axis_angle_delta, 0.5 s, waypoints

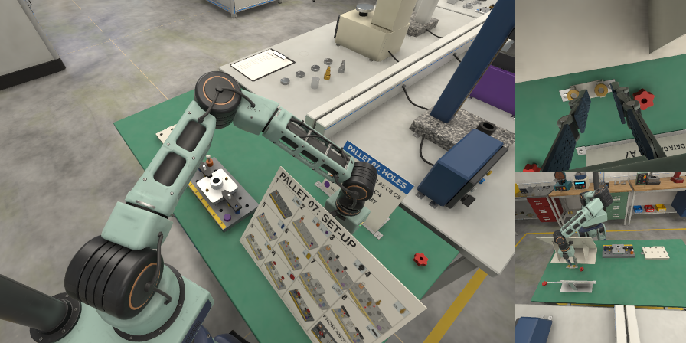R 428 -297 908, 0 0 -100, 36 93 0, 38. Base. Camera 11 -274 1655, 56 31 -77, 47 -88 -2

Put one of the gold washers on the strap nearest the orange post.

position: 0.1 0.1 -1.7; rotation: -0.05 0.91 0.42 0.1
base: 0.0 0.0 0.0
